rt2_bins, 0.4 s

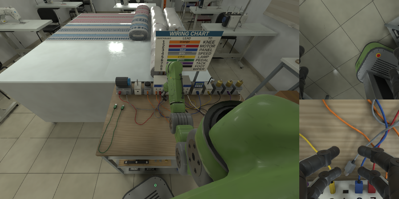R 511 -435 83, 0 0 -100, 50 86 0, 26, tips 19 -21 146, 18 21 146, -18 21 147, -18 -21 147. L 299 499 26, 0 0 -100, 38 -93 0, 126, tips 18 74 147, 18 -74 147, -18 -74 147, -18 74 147. Base. Head -30 50. Camera 100 -39 721, 56 -32 -76, -50 -87 0

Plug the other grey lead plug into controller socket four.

0 126 141 126 141 150 77 223 128 132 127 128 122 126 128 122 126 128 134 126 128 128 128 128 128 128 0 128 128 128 128 128 128 128 128 128 128 128 128 128 128 128 128 128
